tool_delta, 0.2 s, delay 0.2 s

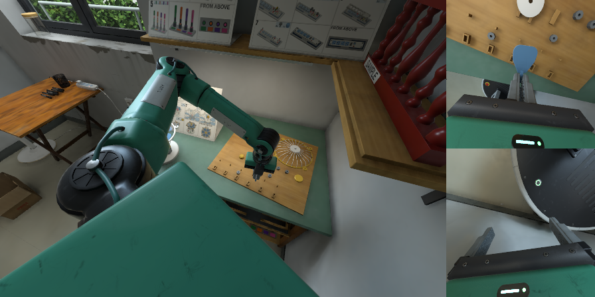R 118 1037 -390, -1 100 1, -8 -1 100, 110. L 141 581 356, 1 100 0, 97 -1 -26, 5. Base. Head 46 49. Camera 1472, 0 75 66, 100 0 0

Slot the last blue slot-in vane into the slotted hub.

R500500500 L519385463501500464495 B500500500 E499500
